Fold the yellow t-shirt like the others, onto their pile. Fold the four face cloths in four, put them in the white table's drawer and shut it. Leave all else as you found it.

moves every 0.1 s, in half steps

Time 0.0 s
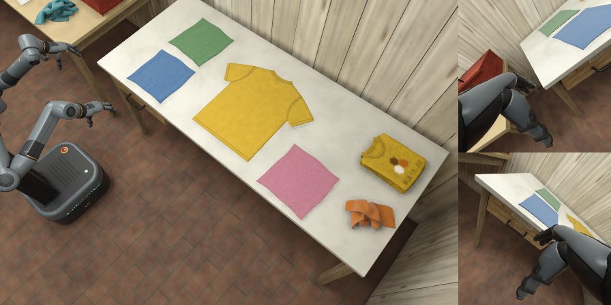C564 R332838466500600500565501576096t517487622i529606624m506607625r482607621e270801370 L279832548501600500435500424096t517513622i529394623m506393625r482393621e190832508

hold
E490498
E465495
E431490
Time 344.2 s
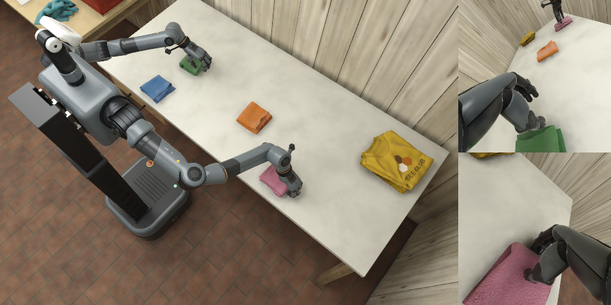C564 R551852383485598515571521433044t516517623i526576625m506577625r485577621e456781364 L450838536511599495408512538043t517483623i526423625m506423625r485423621e336799532

hold
hold
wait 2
R498504501
R498506501
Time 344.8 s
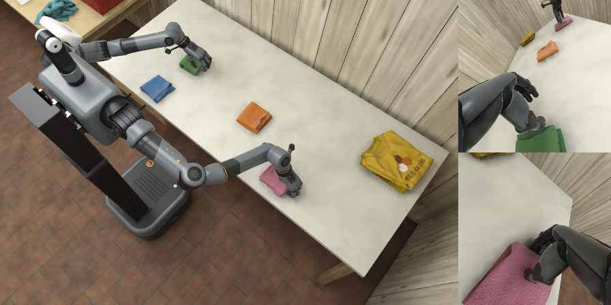C564 R551853383485598514571521433043t516517623i526576625m506577625r485577621e456780363 L450838536511599495408512538043t517483623i526423625m506423625r485423621e336799532

R498506501
R498506501
R498506501
R498506501
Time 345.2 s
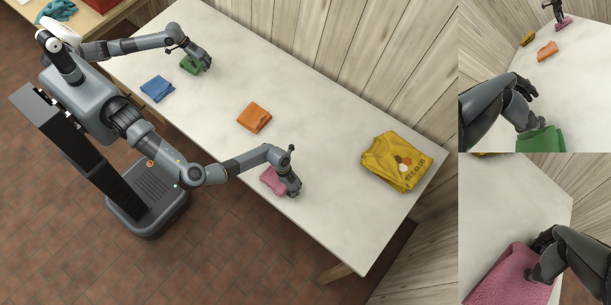C564 R551854383485598514571521433043t517517623i526576625m506577625r485577621e456781364 L450837536511599495408512538043t517483623i526423625m506423625r485423621e336799532

R498508501
hold
R498508501500498500500t501499500i500501500
hold
Rm500501500
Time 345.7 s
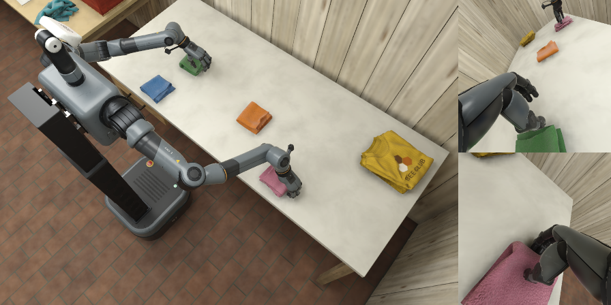C564 R551854383485598514572520433043t517517623i526576624m506576625r485577621e456781364 L450837536511599495408512538043t517483623i526423625m506423625r485423621e336799532

hold
Rt500502500i500499500m500499500r500495500
R497506503t500509499i500496499m500497499r501494500
R495506504t501518497i499491499m500494499
R494506505t503530492i499484497m500491498r500497500
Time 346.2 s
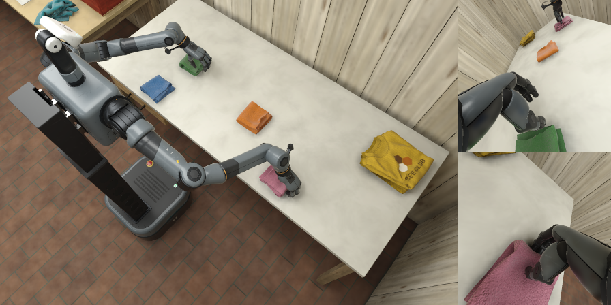C564 R550854384485598514572521433030t517525622i526570624m506572624r485571621e456781363 L450838536511599495408512538043t517483623i526423625m506423625r485423621e336799532

Rt504536487i498480495m500489497r500497500
R496506501i499483495m500489497r500495500
R496508501t503520492i499485496m500490498r501494500
R495506504t502516494i499486496r501494500
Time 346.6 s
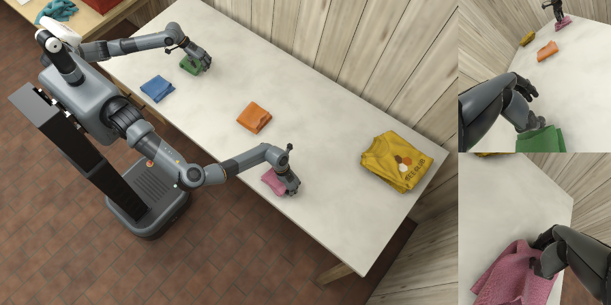C564 R550854385485598514572520433007t518541619i525564623m506565623r486566621e455781363 L450837536511599495408512538043t517483623i526423625m506423625r485423621e336799532

R494506505t503519492i499483495m500491498r500495500
R494508505t502518492m500491498r500495500
R494508505t503521490i498481493m500489497r500496500
R494506505i498480493r500496500
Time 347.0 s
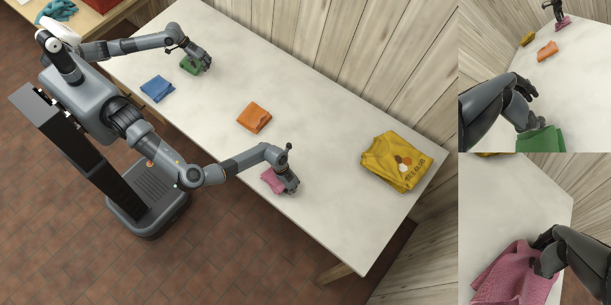C564 R549854385485598514572520433006t518542619i525564624m506564624r486562622e455781363 L450837536511599495408512538043t517483623i526423625m506423625r485423621e336799532

R493506504t503523489m500489496
R493508504i498479493r500497499
R494508505t503524488i498479492m500489496r500497499
R494506505m500488496r500497499
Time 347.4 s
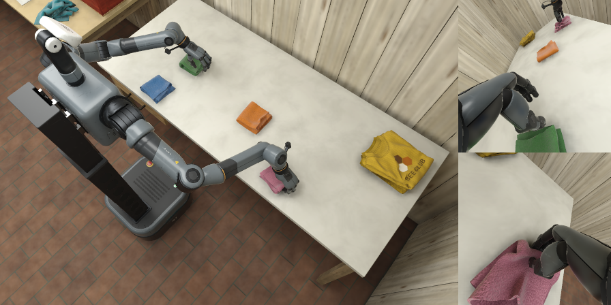C564 R548854386485598514572520433006t518541620i525564624m506563624r486560621e454781362 L450837536511599495408512538043t517483623i526423625m506423625r485423621e336799532

Rt503525488i498478492r500497500
R496508501
Ri498478491r500497500
R497508500t503526487i498477491m500487495
Rr500497499
hold
Rr500497499
hold
Rt503527486
R498496501500500500500
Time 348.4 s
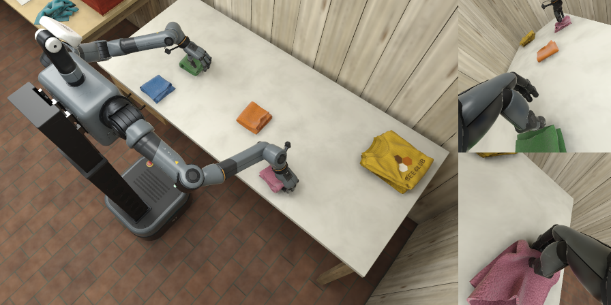C564 R548854386485598514572520433005t518541620i525563625m506562625r486558622e454781362 L450837536511599495408512538043t517483623i526423625m506423625r485423621e336799532

R494484505
R491472508497500500500
R488460510i498477490m500487495
R486450512497500497500
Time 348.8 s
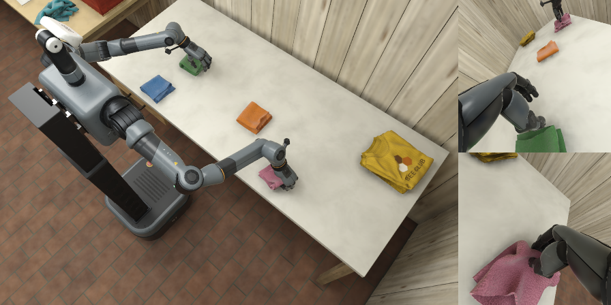C564 R546848388486598513572519433005t518541620i525563625m506562625r487557621e454779359 L450838536511599495408512538043t517483623i526423625m506423625r485423621e336799532

R483446514497498497500r500498500
R480444520497492497500
R478446524496488495500
R475448527495486494500r500498499
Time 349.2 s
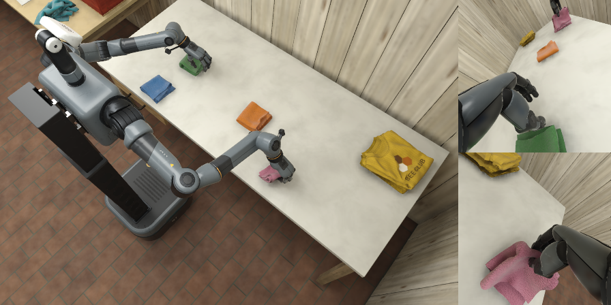C564 R542837392489599510575515436005t518541620i525563625m506562625r487557622e451774354 L450838536511599495408512538043t517483623i526423625m506423625r485423621e336799532

R472450529495484494500e490472479
R474454531496484495500i498476490e494474484
R472460532496486495500t503527486e493478485
R475466529496488495500e494486490
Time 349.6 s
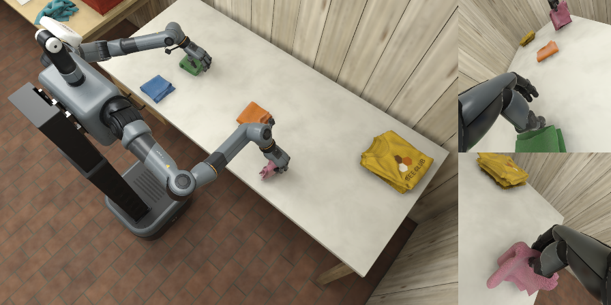C564 R537828397492599506582510443005t519541620i525563625m506561625r487556621e449768350 L450838536511599495408512538043t517483623i526423625m506423625r485423621e336800532

R478472524497490497500m500487494
R485482519499494498500
R492492509t503527486
hold
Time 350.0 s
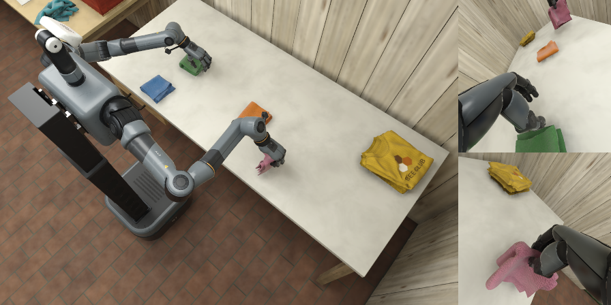C564 R533823402494600503585507448004t519542620i525563625m506561625r487556621e448767350 L450837536511599495408512538043t517483623i526423625m506423625r485423621e336799532

hold
hold
hold
hold
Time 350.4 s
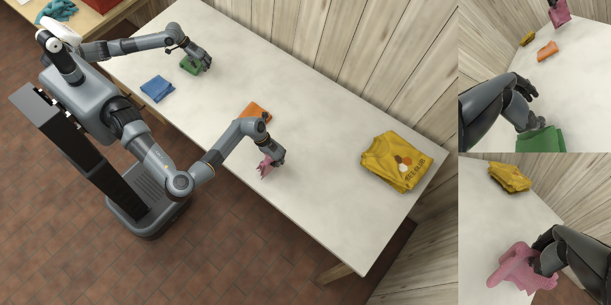C564 R533823402494600504585507448004t519542620i525563625m506561625r487556621e448767349 L450838536511599495408512538043t517483623i526423625m506423625r485423621e336799532

hold
hold
hold
hold
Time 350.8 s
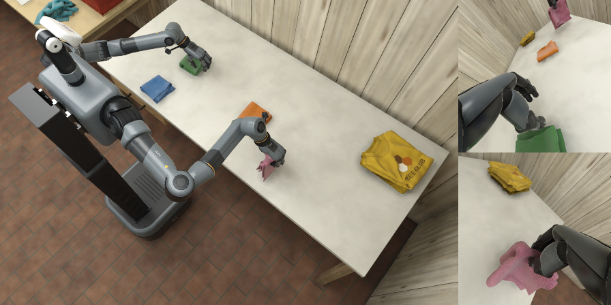C564 R533823402494600504585507448004t519542620i525563625m506561625r487556621e448767350 L450838536511599495408512538043t517483623i526423625m506423625r485423621e336799532

hold
hold
hold
hold
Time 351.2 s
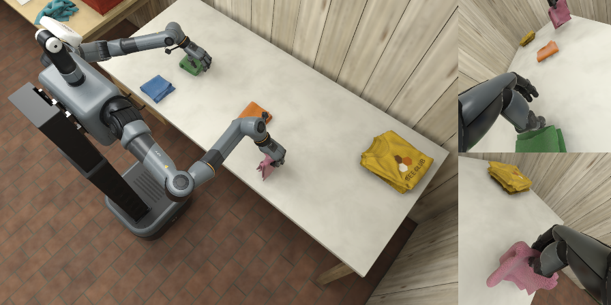C564 R533823402494600504585507448004t519542620i525563625m506561625r487556621e448767350 L450838536511599495408512538043t517483623i526423625m506423625r485423621e336799532

hold
hold
hold
hold
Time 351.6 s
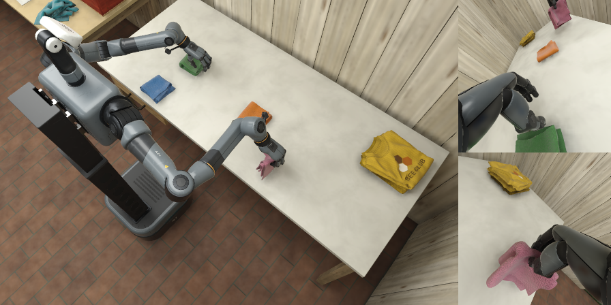C564 R533823402494600504585507448004t519542620i525563625m506561625r487556621e448767350 L450838536511599495408512538043t517483623i526423625m506423625r485423621e336799532

hold
hold
hold
hold
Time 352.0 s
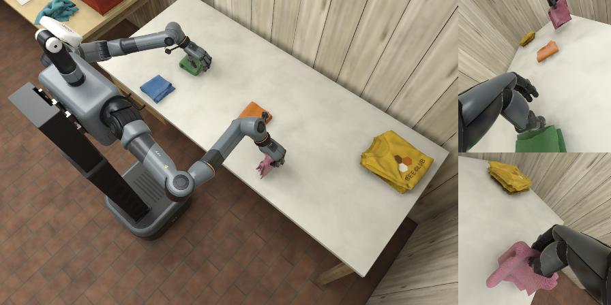C564 R533823402494600504585507448004t519542620i525563625m506561625r487556621e448767350 L450838536511599495408512538043t517483623i526423625m506423625r485423621e336799532

hold
hold
hold
hold
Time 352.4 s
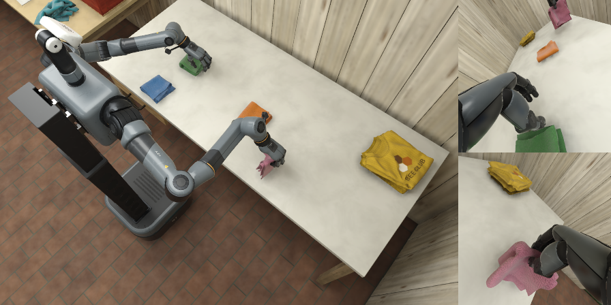C564 R533823402494600504585507448004t519542620i525563625m506561625r487556621e448767350 L450838536511599495408512538043t517483623i526423625m506423625r485423621e336799532

hold
R495492512500492500500 L494498502500498500500i500501500
R490486525500486500500 L487496503499494498500i500500501m500501499r500501500
R485484532499482498500 L483496504500492497500i500501500
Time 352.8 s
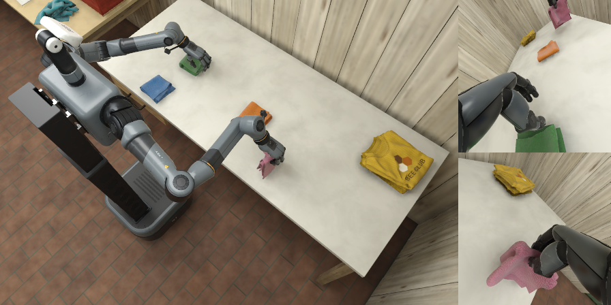C564 R532822404493600503588507452004t519542620i525563625m506561625r487556621e448767349 L449837537512599495407513536043t517483623i526423625m506423625r485423621e335800532

R483482536500480497500 L481494506500492497500
R482480540500478497500 L480494507500492497500t500496500i500503499m500501500r500501500
R480478544500476500500r500498500 L478494506499492496500t500498501i500501500r500501500
R480478547500474500500t502527486e506484500 L478494506499492496500t500496500i500502500
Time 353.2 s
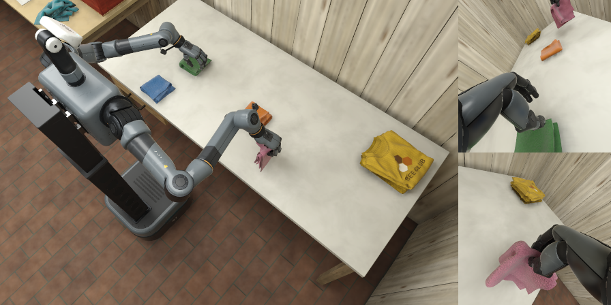C564 R528818413494600502594506467004t520542620i525563625m506561625r487556621e449766349 L444836538514599495406515530039t517481623i526425624m506425624r485424621e329802531

R478478551500472497500 L477494507499490496500t500499500i500501500r500501500
R475480551500470497500 L476496505497488497500m500501501r500501500
R473482555500470500500 L475496508500488497500r500502500
R473486558500468500500 L475496508500488497500t500497500i500501500
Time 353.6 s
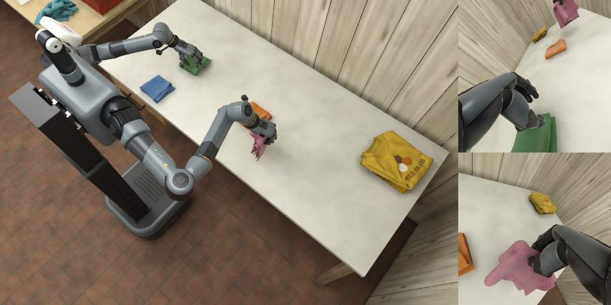C564 R523814424495600500599505488004t520542620i525563625m506561625r487555622e450763350 L439835540518598496404518522037t517480623i526426624m506425625r485425621e322804530

R473488560500466497500m500487494 L476496505499488496500t500499500m500501500
R470492560500466497500 L474498507499490496500t500497499i500501500m500502499
R470494563502466499500e514484509 L474500507500490494500t500501500i500499500m500501499r500501500
R469498564502466499500e515482511 L474500507500488494500i500501500m500501500
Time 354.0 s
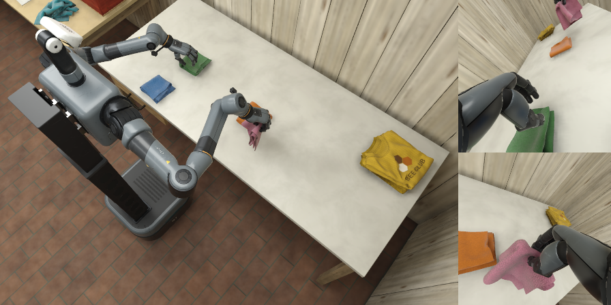C564 R517812437497600499599504513004t521542620i525563625m506561625r487555622e453761352 L434834541522598497403522514034t517478623i526427624m506427624r485427621e315806527

R469500564502466499500t501527486e517488517 L476500505500490494500i500499500m500499500
R469500564502464499500 L476500505500490494500t500497500i500502500m500501500
R469500564502464499500i498475490 L476502505499490493500t500499500i500501500m500501500
R469500564502464499500 L476502505498490494500t500497500
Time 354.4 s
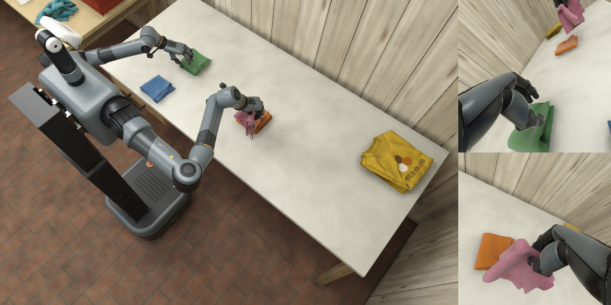C564 R511812449498600499593503536003t522543621i525564625m506560625r487555622e457759356 L430834542525597499404525507034t517478623i526427624m506427624r485427621e308808523

R469498564502464499500 L476500505500490494500t500501500r500501500
R469498564503466500500 L477500504500490494500
R469500562503468500500t500527485m500487494 L478502506500490494500t500501500i500499500
R469500559502468499500 L480500504500490494500i500501500
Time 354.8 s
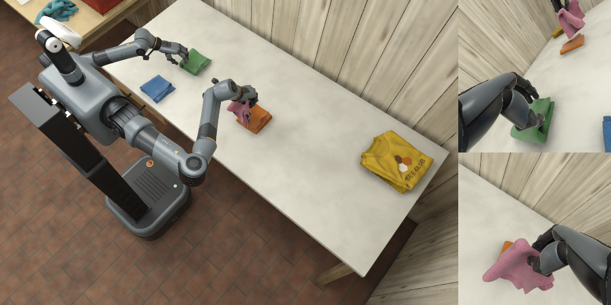C564 R504812464498600499580502561003t522543621i525564626m506560625r487554621e461760361 L424834544530595501405530499033t517478623i526428624m506428624r485428621e302809519

R470500557502468499500 L480500504499490496500m500501500
R472498553500470500500i498474489r500499499 L481500503500492497500t500497500
R474500552500472500500 L483502504500492497500t500499500r500501500
R474500549503474500500 L484500503500492494500t500497500i500501500
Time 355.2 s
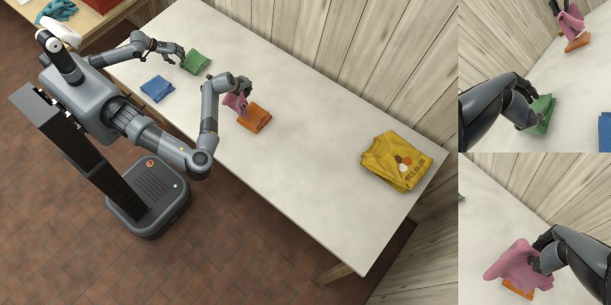C564 R498812476499600499564502577003t522543621i525564626m506559625r487554621e465764368 L420834545533594503406533492031t517476623i526429624m506429624r485428621e298811515

R476500545503476500500 L486500502500492494500t500501500
R479498540502478499500 L487500501500494497500
R480498538502480499500 L489500502500494497500
R482500534500482500500 L491500502500494497500
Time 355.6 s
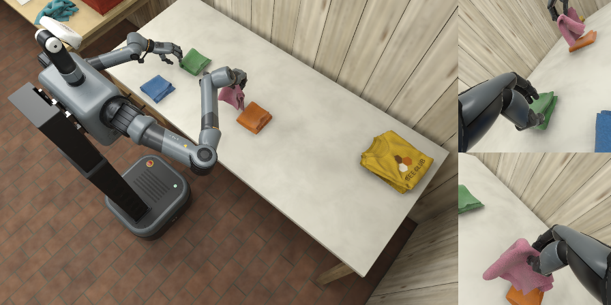C564 R493812484500600499552501586003t523543621i525564626m506559625r487553621e468768375 L418834545536593505407536488031t517477623i526430624m506429624r485429621e295812511

R485500529500484500500 L491502502500496497500
R490500516502490499500
L497500500
hold
